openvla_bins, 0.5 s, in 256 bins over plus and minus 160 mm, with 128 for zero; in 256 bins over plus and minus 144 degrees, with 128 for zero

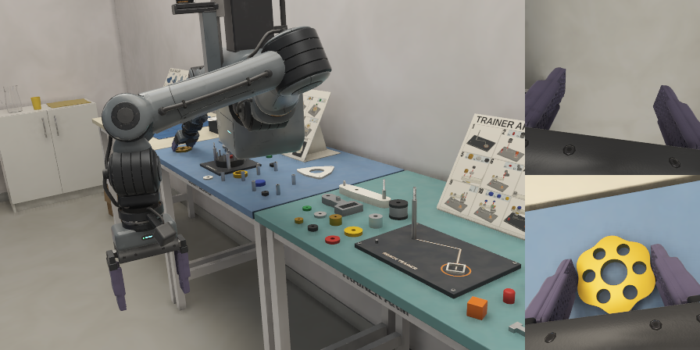R -375 -135 2480, -36 45 82, 85 -22 49, 78. L -180 192 872, 7 95 29, -91 18 -36, 94. Base. Camera 601, -7 -95 -30

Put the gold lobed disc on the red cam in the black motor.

146 99 81 128 128 128 180 128 128 128 128 128 128 255 128 128 128
